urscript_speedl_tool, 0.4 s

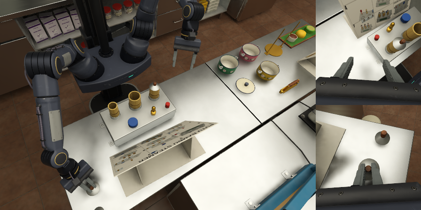R -227 880 110, 41 85 -33, -62 0 -78, 13. L 153 664 605, -8 86 -50, -99 0 16, 70. Base. Camera 918, 5 86 51, 100 -6 0

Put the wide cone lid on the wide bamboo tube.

speedl(in_tool([0.030, -0.029, -0.108, 0.03, 0.00, -0.04]), a=5) # right
rq_move(238) # right
speedl(in_tool([0.000, 0.000, 0.000, 0.00, 0.00, 0.00]), a=5) # left
rq_move(92) # left
set_base([0.000, 0.000, 0.000])
